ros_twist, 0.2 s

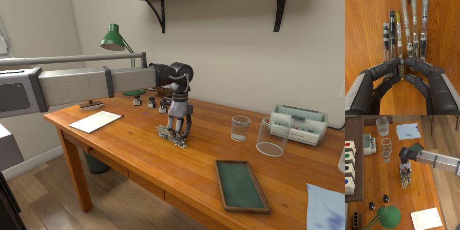R 379 661 23, 0 0 -100, -1 100 0, 5, tips 18 -11 145, 18 11 146, -18 12 146, -18 -11 146. Camera 727 137 392, -54 74 -41, 81 59 -1

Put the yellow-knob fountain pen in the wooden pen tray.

twist: {linear: {x: 0.000, y: 0.000, z: 0.000}, angular: {x: 0.00, y: 0.00, z: 0.00}}
gripper: {position: 0.016}
thumb: {thumb_x: 0.000, thumb_y: -0.011, thumb_z: 0.001}
index: {index_x: 0.000, index_y: 0.011, index_z: 0.002}
middle: {middle_x: 0.000, middle_y: 0.005, middle_z: 0.003}
ring: {ring_x: 0.000, ring_y: -0.005, ring_z: 0.003}
